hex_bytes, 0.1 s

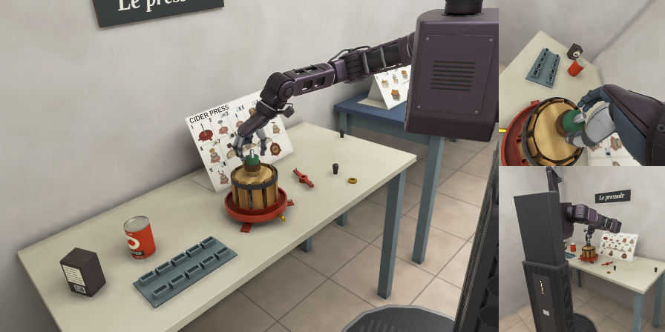R -30 481 985, 0 100 -1, -96 0 -28, 46, tips 13 10 105, 20 69 106, 6 69 105, -8 33 55, -18 32 50. Base. Camera 670, -4 47 88, 100 8 0

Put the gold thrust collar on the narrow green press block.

7F77D174A7EE7DC8006D3800800800800800800800800800800800800800800800800800800
